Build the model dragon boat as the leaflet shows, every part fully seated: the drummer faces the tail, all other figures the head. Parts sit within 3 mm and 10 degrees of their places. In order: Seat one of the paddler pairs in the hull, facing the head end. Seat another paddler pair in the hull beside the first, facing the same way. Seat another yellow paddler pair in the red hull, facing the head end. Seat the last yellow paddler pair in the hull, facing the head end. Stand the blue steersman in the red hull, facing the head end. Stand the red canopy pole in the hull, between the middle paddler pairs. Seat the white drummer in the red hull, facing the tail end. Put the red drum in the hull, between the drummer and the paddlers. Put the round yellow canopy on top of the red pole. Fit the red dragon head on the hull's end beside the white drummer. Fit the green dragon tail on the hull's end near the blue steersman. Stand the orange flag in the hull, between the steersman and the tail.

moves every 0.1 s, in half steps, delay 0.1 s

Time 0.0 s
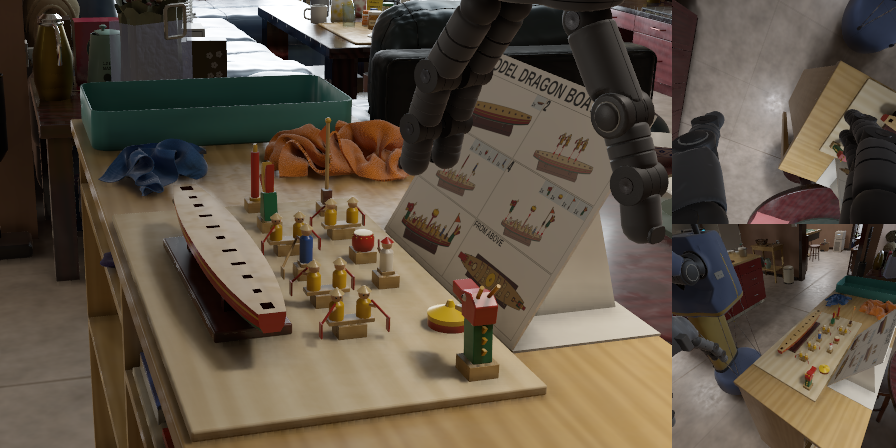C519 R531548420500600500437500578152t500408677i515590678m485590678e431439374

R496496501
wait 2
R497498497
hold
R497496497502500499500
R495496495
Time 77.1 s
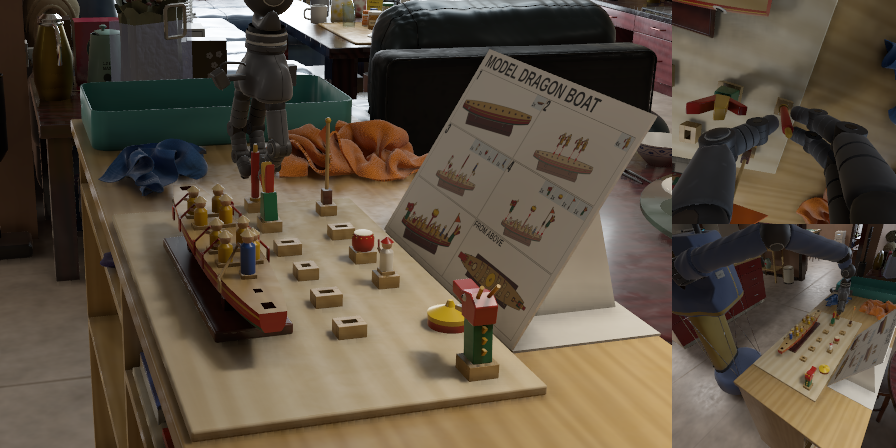C519 R473610640496600505448493585013t500482676i515518678m485517678e457487531

Rt500505500i500495500m500494500
hold
Rt500505500i500494500m500494500
Rt500499500i500499500m500494500
Rt500501499i500498499m500499499
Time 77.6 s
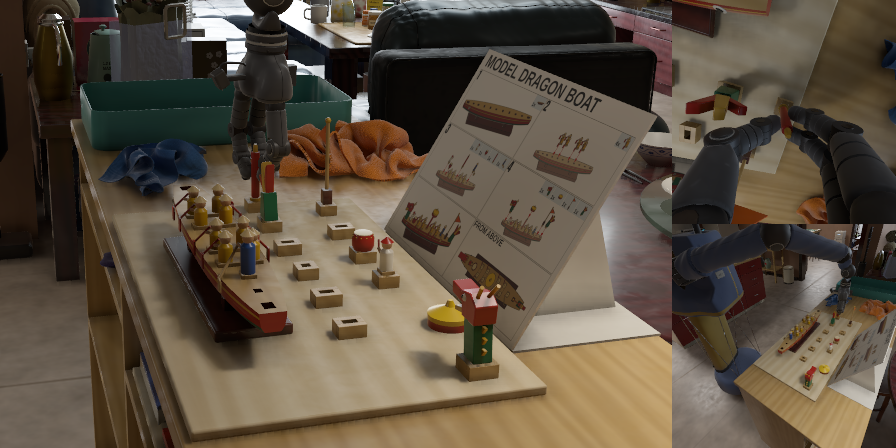C519 R473609640496600505448493585004t500486677i515514679m485511678e457487531

Rt500506498i500494498m500497498
Rt500512495i500491496m500494496
Rt500514494i500489495m500492496
R496494499t500512495i500488495
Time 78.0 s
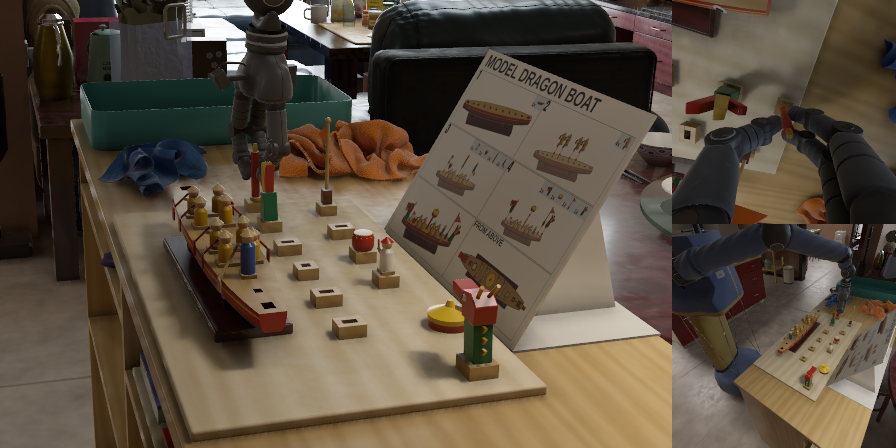C519 R473610640496600505448493585000t500489675i515514678m485505675e457487531

R498488499t500510496i500487495
R498468499
R496442499e487470503
R496416493501492498500i500486495
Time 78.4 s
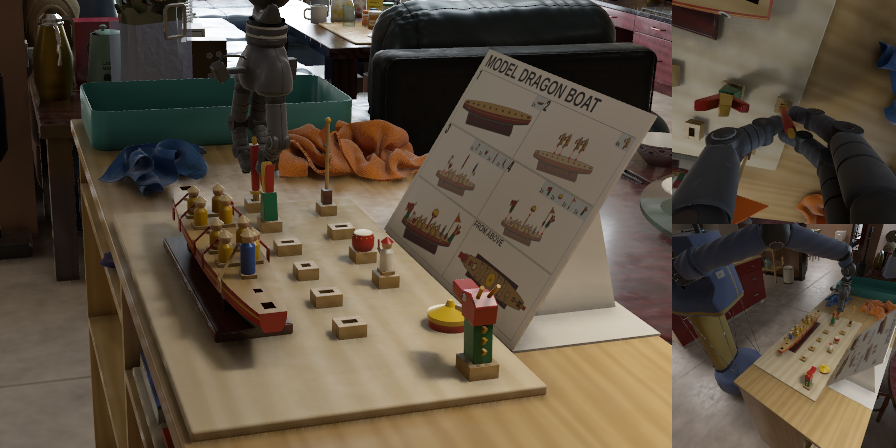C519 R473603640496600505448493585000t500489675i515514678m485503674e456483530

R492398483499480498500
R493398467499462498500
R489410449499444498500e483420464
R489436433497428495500e496436453
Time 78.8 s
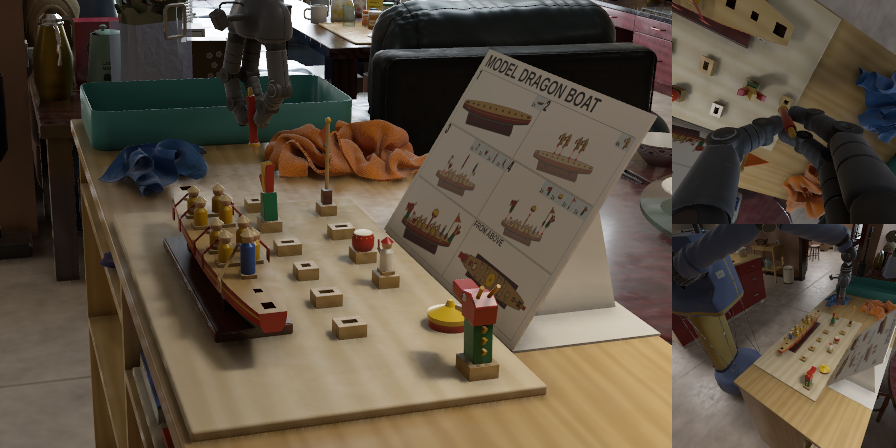C519 R472583633497600504427495568000t500489675i515514679m485503674e454466522

R487462426497418495500e506454450
R486486422497416497500e516474448
R486494422495414496500e516478450
R486498422495414496500e520488450
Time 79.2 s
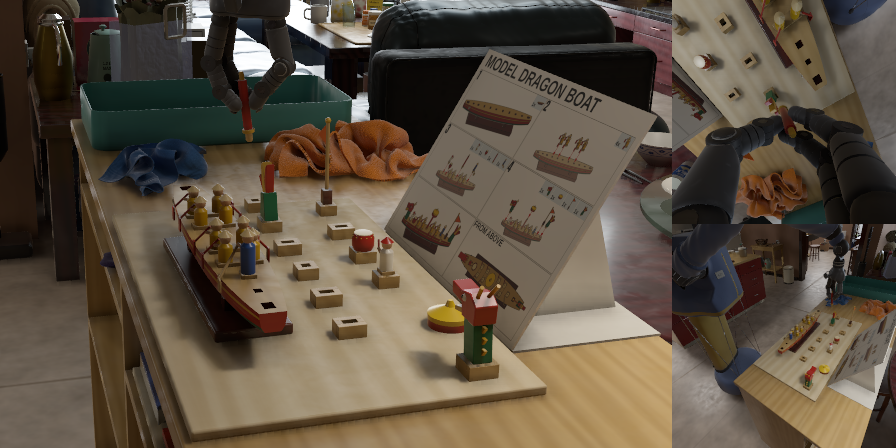C519 R470579616499600501401499513000t500489675i515514679m485503674e456457509

R484496423495414496500e516484450
R484498421494414498500e520492450
R484496421494414500500e518490451
R486498422492414500500e520498450
